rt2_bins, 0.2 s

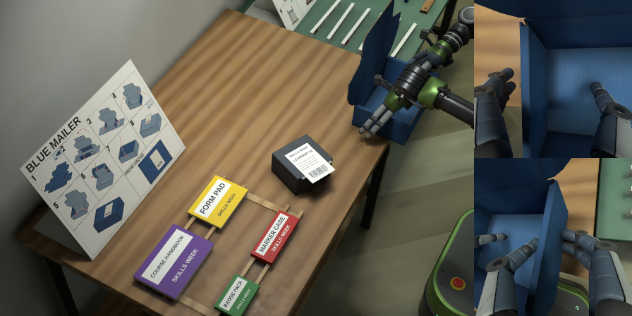R 531 -85 36, 57 39 -72, 26 -92 -29, 30, tips 0 -27 144, 12 21 145, -12 20 145. L 530 127 30, 37 14 -92, -5 -98 -17, 119, tips 0 69 145, 12 -67 146, -12 -67 147. Base. Camera 160 1466 1444, 34 -55 -76, -85 -53 0

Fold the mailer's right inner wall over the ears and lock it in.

0 128 128 128 128 128 128 222 128 131 127 128 127 128 128 127 128 128 128 128 128 128 128 12 128 128 128 128 128 128 128 128 128 128 128 128
